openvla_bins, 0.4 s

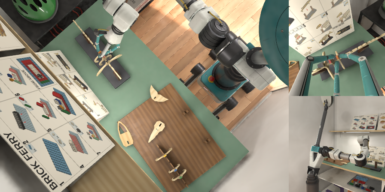R -202 -201 1346, -46 36 81, 25 -83 51, 19, tips 0 -16 200, 15 8 200, -13 7 199. Base. Camera 1468, 0 -12 -99

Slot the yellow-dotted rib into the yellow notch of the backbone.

129 127 104 128 128 128 28 128 128 128 128 128 128 128 128 128 128 128 128
